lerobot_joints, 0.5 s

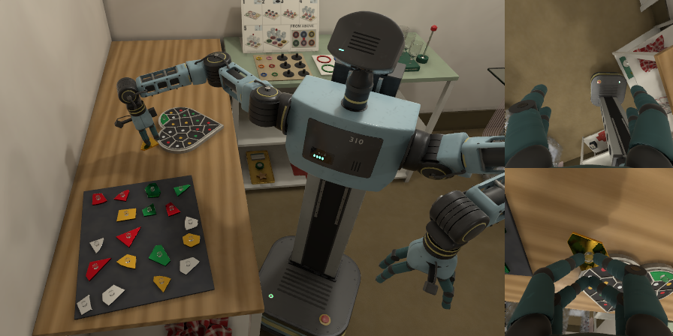R joints 95 129 -102 82 -92 94 -93, 73 -671 79, -15 15 -98, -68 -73 -1, 9, tips 19 -12 130, 19 13 130, -19 6 128, -19 -6 128. L joints -23 130 37 114 -53 82 -48, 405 245 285, 0 0 -100, 0 -100 0, 112, tips 19 66 131, 19 -66 131, -19 -66 131, -19 66 131. Torso joints 673. Base. Camera 919 79 995, -66 -27 -70, -41 91 4
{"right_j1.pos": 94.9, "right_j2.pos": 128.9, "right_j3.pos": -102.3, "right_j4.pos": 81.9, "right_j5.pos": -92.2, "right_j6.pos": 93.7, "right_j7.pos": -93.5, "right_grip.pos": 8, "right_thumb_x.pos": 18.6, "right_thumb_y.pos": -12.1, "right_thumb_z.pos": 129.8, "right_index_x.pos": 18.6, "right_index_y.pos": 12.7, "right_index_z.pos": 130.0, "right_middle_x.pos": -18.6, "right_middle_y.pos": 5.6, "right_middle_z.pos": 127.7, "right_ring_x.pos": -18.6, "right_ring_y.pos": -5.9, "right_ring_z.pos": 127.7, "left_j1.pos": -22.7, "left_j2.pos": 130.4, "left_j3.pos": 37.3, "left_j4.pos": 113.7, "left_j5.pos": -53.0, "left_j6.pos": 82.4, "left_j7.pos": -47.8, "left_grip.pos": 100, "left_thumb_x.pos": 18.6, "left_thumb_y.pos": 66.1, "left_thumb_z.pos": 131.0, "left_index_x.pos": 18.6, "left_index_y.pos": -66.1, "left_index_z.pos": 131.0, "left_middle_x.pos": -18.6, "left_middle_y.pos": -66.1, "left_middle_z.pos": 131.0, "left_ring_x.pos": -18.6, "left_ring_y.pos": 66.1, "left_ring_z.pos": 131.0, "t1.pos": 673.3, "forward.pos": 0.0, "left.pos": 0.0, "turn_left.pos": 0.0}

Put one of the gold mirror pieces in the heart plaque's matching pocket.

{"right_j1.pos": 94.8, "right_j2.pos": 139.9, "right_j3.pos": -102.5, "right_j4.pos": 66.4, "right_j5.pos": -90.7, "right_j6.pos": 93.0, "right_j7.pos": -94.3, "right_grip.pos": 0, "right_thumb_x.pos": 18.6, "right_thumb_y.pos": -2.1, "right_thumb_z.pos": 125.7, "right_index_x.pos": 18.6, "right_index_y.pos": -3.8, "right_index_z.pos": 122.6, "right_middle_x.pos": -18.6, "right_middle_y.pos": -3.6, "right_middle_z.pos": 123.5, "right_ring_x.pos": -18.6, "right_ring_y.pos": 3.3, "right_ring_z.pos": 123.4, "left_j1.pos": -22.7, "left_j2.pos": 130.5, "left_j3.pos": 37.4, "left_j4.pos": 113.6, "left_j5.pos": -52.9, "left_j6.pos": 82.5, "left_j7.pos": -47.8, "left_grip.pos": 100, "left_thumb_x.pos": 18.6, "left_thumb_y.pos": 66.1, "left_thumb_z.pos": 131.0, "left_index_x.pos": 18.6, "left_index_y.pos": -66.1, "left_index_z.pos": 131.0, "left_middle_x.pos": -18.6, "left_middle_y.pos": -66.1, "left_middle_z.pos": 131.0, "left_ring_x.pos": -18.6, "left_ring_y.pos": 66.1, "left_ring_z.pos": 131.0, "t1.pos": 672.3, "forward.pos": -0.1, "left.pos": 0.0, "turn_left.pos": 0.0}
